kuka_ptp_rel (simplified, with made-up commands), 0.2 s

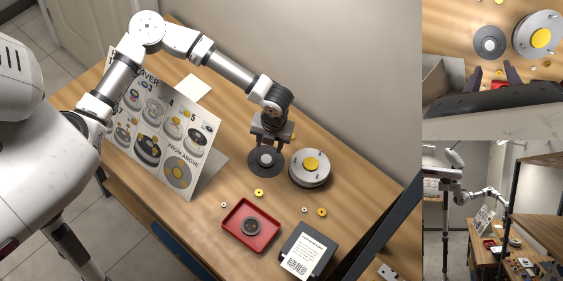R joints -20 108 106 100 74 73 -100, 702 -237 936, 1 1 -100, 43 -90 -1, 48. Torso joints 675. Base. Camera 62 -655 2195, 36 37 -85, 70 -72 -1

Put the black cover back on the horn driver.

PTP_REL {A1 0.16, A2 -3.18, A3 3.39, A4 -1.45, A5 2.90, A6 -2.84, A7 -0.46}
GRIP(65.9)
